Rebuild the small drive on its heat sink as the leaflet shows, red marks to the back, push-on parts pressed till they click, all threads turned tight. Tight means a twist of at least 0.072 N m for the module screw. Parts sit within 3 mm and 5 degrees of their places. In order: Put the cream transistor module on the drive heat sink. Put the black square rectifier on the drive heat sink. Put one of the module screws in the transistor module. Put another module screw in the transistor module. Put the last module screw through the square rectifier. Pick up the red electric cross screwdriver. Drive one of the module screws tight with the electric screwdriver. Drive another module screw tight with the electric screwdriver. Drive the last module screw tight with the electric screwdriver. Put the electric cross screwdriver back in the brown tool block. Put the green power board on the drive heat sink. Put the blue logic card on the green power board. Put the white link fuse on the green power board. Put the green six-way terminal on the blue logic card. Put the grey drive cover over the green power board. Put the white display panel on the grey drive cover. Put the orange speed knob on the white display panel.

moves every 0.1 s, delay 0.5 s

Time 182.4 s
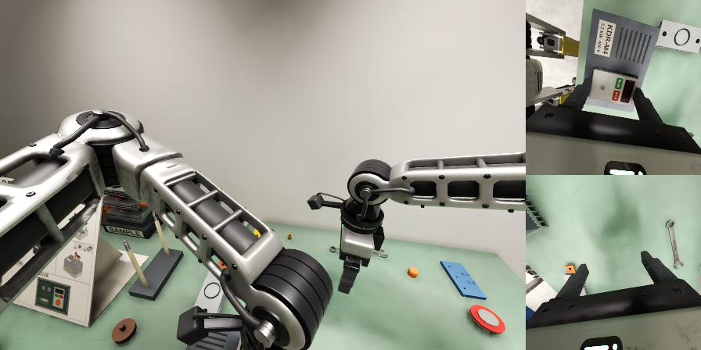C530 R544600321500600500535500594094e597521279 L495601279479598505521500598073e448527315

L500510501
L500506501
L501503501
L501501501
hold
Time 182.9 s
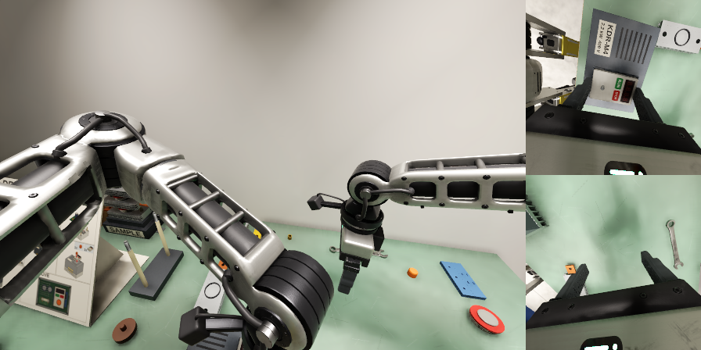C530 R544600321500600500535500594094e597522279 L495601279479598505521500598073e448528315

hold
L500500500500500500500
hold
hold
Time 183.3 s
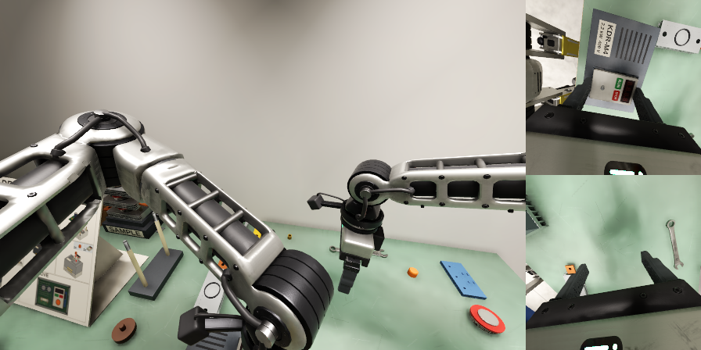C530 R544600321500600500535500594094e597521279 L494601279479598505521500598073e448528315

hold
L500500500500500500515
hold
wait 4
R509503503500502500500 L500491500500500499500
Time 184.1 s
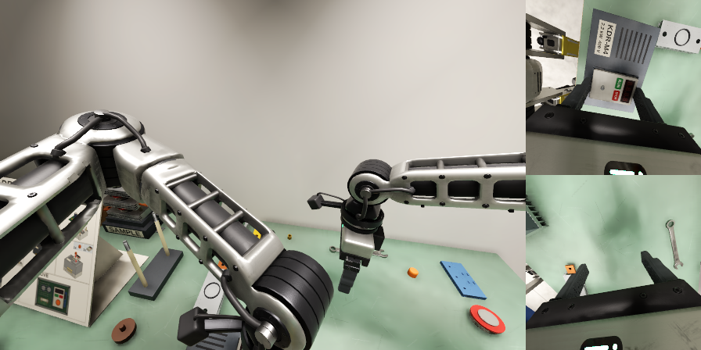C530 R544600321500600500535500594094e597521278 L494601279479598505521500598088e448528315

R519505506500504500460 L500482503
R532509510500507500460 L496476514500500498500
R542512513500509500460 L491476527499500497500
R548514515500511500482 L485482539499500496500
R550514515500511500500 L483491547499500496500
R551515515500511500500 L482502550499500495500
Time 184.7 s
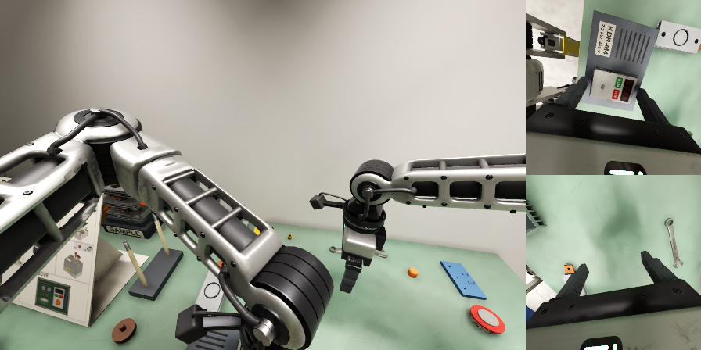C530 R547601322500600500538500593082e599522277 L494597279480598505521500598088e447525314

R551515516500511499500 L482510550499500495500
R551515516500511499500 L482514550499501495500
R550514516501511500500 L483515550499501495500
R547513515501511500500e501511500 L484513547499500495500
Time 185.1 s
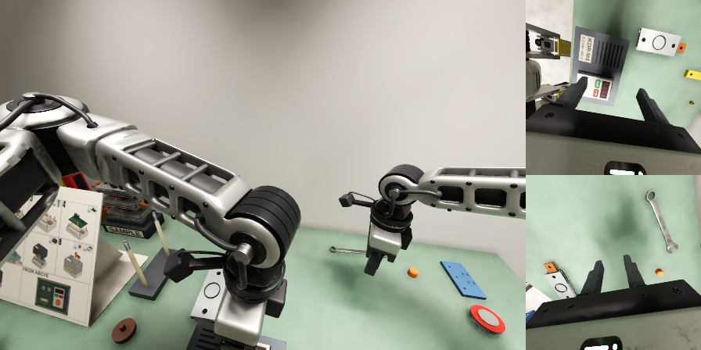C530 R567606328500600500551501586036e606527273 L489590295486599503521500598088e429523312

R542512513500509499500e497508502 L485512542500500496500
R531513510500506499500 L487510534500500496500
R521515506500504500500 L490508527500500497500
R510515503501503500500 L494505519500500498500e498500499
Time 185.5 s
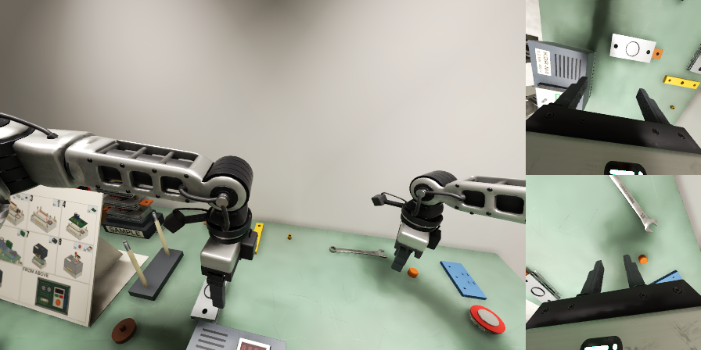C530 R588612335500600500564501576036e609533270 L482595316493600501521500598088e414529308

R503512501 L496503512500500499500
L498501506
R500502500
hold
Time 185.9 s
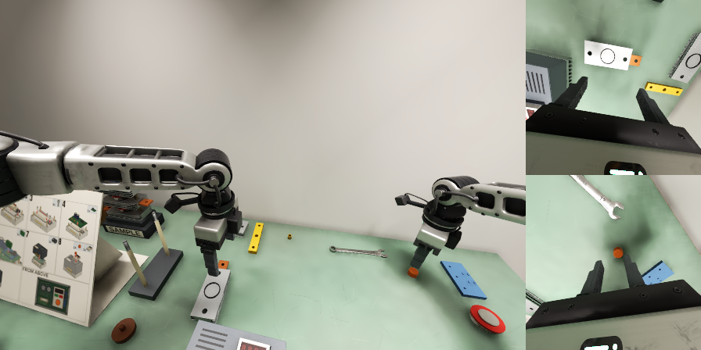C530 R602618339500600499572501569036e607537272 L476599331499600500521500598088e410532306

R500500500
hold
hold
R500507500
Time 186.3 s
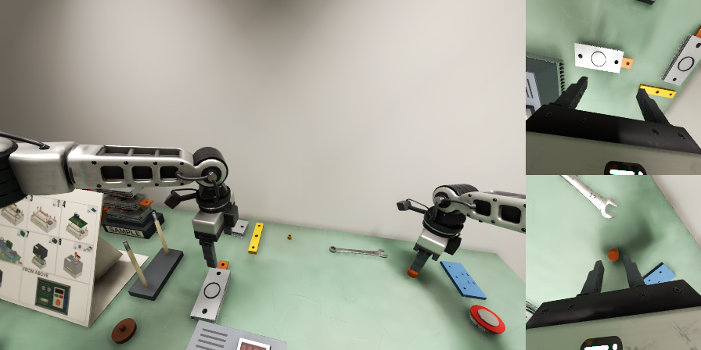C530 R603622339500600500573500568036e607539272 L475600335500600500521500598088e410532306

R500514500
R499519500
R499518501
R500515500
R500510500
hold
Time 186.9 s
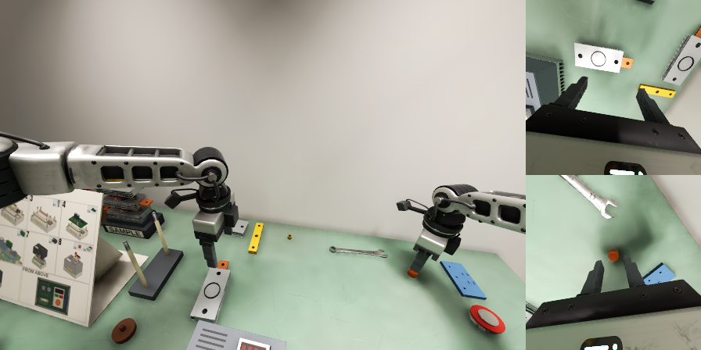C530 R603623339500600500573500568036e606541273 L475600335500600500521500598088e410532306

hold
R500500501500500500476
hold
R500500500
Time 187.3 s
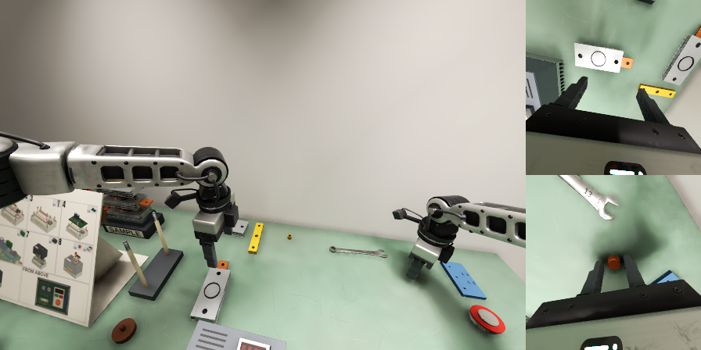C530 R603630339500600500573500568036e605545274 L475600335500600500521500598088e410532306

hold
hold
hold
R500491500
